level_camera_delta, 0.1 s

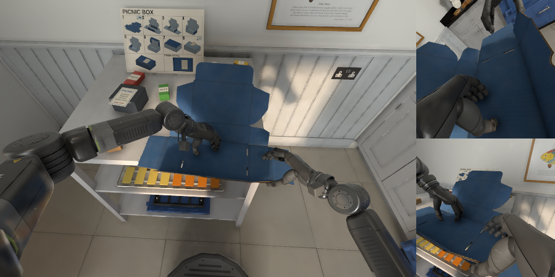R 194 557 322, -63 75 21, -4 -31 95, 71, tips 15 3 124, 21 88 125, 4 89 125, -12 90 122, -27 89 109. L -8 597 429, 0 100 0, -95 0 -30, 50, tips 15 -14 124, 21 -79 125, 4 -79 125, -13 -80 122, -27 -82 109. Base. Head 3 51. Camera 1475, 0 78 63, 100 0 0

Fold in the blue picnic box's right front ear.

R487492535490499503501t500501500i500502500m499500500r500500500l499503499 L499510498500500500498t500498500i500498500m500499501r500500500l500500500 B500500500
